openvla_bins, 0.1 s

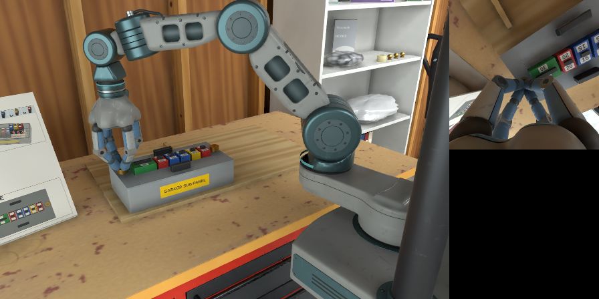R -241 28 886, 1 92 39, 71 27 -65, 6, tips 0 -12 157, 12 0 157, 0 13 158, -12 0 158. Base. Camera 476, -1 -92 -39

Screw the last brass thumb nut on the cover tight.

128 128 128 129 164 144 6 128 128 128 128 128 128 128 128 128 128 128 128 128 128 128
